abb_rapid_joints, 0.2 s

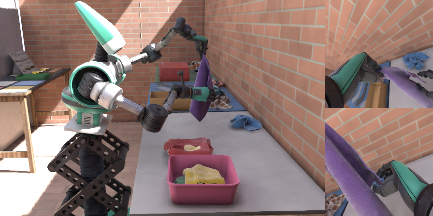R joints 70 14 -74 97 -6 -58 136, 596 159 203, 47 79 -40, 88 -43 18, 32, tips 15 23 124, 21 70 125, 4 70 125, -13 71 122, -27 73 109. L joints 113 38 -68 96 47 -113 59, 569 215 410, 15 26 -95, -88 -40 -25, 0, tips 16 -39 125, 21 -52 126, 6 -48 126, -13 -47 122, -28 -49 110. Torso joints 223. Base. Camera 348 -1543 600, 0 96 -27, 100 0 -2
T_ROB_R: MoveAbsJ [69.5,14.4,-74.5,97.1,-6.0,-58.2,136.4], vmax, fine, tool0;
T_ROB_R: g_MoveTo 31.7;
T_ROB_R: Set_thumb [14.8,23.3,124.5];
T_ROB_R: Set_index [21.2,69.8,125.2];
T_ROB_R: Set_middle [4.3,70.2,125.3];
T_ROB_R: Set_ring [-12.5,70.9,121.6];
T_ROB_R: Set_little [-27.2,73.0,109.2];
T_ROB_L: MoveAbsJ [112.5,38.0,-68.4,96.0,47.4,-113.1,58.9], vmax, fine, tool0;
T_ROB_L: g_MoveTo 0.0;
T_ROB_L: Set_thumb [15.6,-39.1,125.2];
T_ROB_L: Set_index [20.7,-52.2,126.2];
T_ROB_L: Set_middle [5.6,-47.8,125.7];
T_ROB_L: Set_ring [-12.9,-47.2,121.9];
T_ROB_L: Set_little [-28.0,-49.3,109.6];
Set_torso [223.1];
Set_base [0.0,0.0,0.0];

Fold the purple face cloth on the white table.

T_ROB_R: MoveAbsJ [69.4,12.3,-74.6,94.2,-7.0,-57.7,136.8], vmax, fine, tool0;
T_ROB_R: g_MoveTo 32.0;
T_ROB_R: Set_thumb [14.6,22.8,124.8];
T_ROB_R: Set_index [21.2,70.0,125.3];
T_ROB_R: Set_middle [4.3,70.0,125.2];
T_ROB_R: Set_ring [-12.6,70.8,121.7];
T_ROB_R: Set_little [-27.3,72.8,109.2];
T_ROB_L: Set_thumb [20.3,-78.9,103.3];
T_ROB_L: Set_index [19.1,-28.7,115.2];
T_ROB_L: Set_middle [4.7,-36.8,119.4];
T_ROB_L: Set_ring [-12.9,-47.1,121.9];
T_ROB_L: Set_little [-28.0,-49.2,109.6];
Set_base [0.0,0.1,0.0];
